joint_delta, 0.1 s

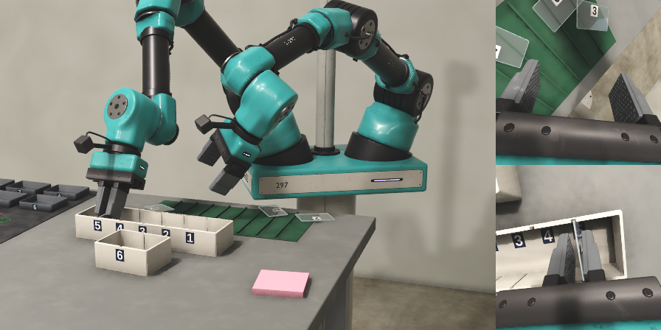R joints 27 36 100 -80 17 -106, 669 -596 44, 42 -26 -87, -53 -85 0, 13. L joints -44 74 47 24 62 -40, 579 -392 84, -27 -55 -79, -90 -15 41, 84. Camera 1993 -559 445, -96 16 -24, 17 99 0

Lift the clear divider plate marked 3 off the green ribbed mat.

R501496503488497511509
